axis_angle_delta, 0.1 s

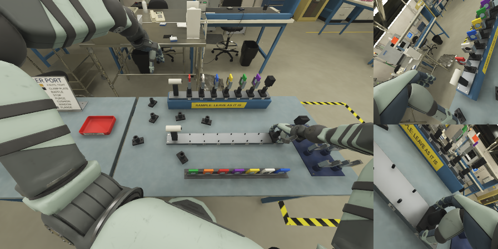R 602 -295 31, 0 2 -100, 93 36 1, 54, tips 12 5 104, 19 72 105, 5 72 105, -9 36 47. L 582 332 307, 1 0 -100, -100 0 -1, 81, tips 13 10 103, 18 -89 104, 3 -89 105, -11 -90 102. Base. Head 20 54. Camera 124 25 597, 56 20 -81, 34 -94 0

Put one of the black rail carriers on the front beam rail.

right position: 0.0 0.0 -0.2; rotation: 0.94 -0.14 -0.30 0.6; gripper: 5.3; thumb: 0.0 -0.1 0.0; index: 0.0 0.1 0.0; middle: 0.0 0.1 0.0; ring: 0.0 0.0 0.0
left position: 0.0 0.0 0.0
base: 0.0 0.0 0.0
